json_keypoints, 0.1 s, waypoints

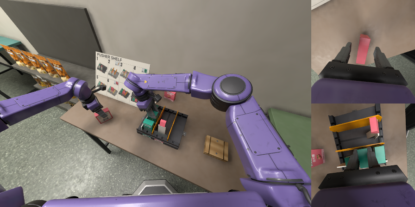R 466 -8 132, -15 -38 -91, -90 43 -3, 27. L 527 302 87, 10 -14 -98, -84 -55 0, 68. Base. Head -2 50. Camera 126 -2 624, 64 -2 -77, -3 -100 0
{"right": {"points": [484.4, 37.9, 242.0, 487.7, -17.6, 133.1, 445.3, 2.4, 131.6]}, "left": {"points": [515.1, 319.5, 205.1, 489.9, 278.2, 86.8, 563.3, 326.5, 87.0]}, "base": [0.0, 0.0, 0.000], "head": [-0.032, 0.873]}

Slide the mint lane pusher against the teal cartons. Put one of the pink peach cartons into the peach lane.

{"right": {"points": [491.6, 37.5, 224.6, 479.5, -12.3, 115.7, 461.4, -3.7, 115.6]}, "left": {"points": [516.1, 320.3, 195.3, 506.1, 287.6, 77.3, 550.2, 316.8, 77.3]}, "base": [-0.1, 0.0, 0.001]}
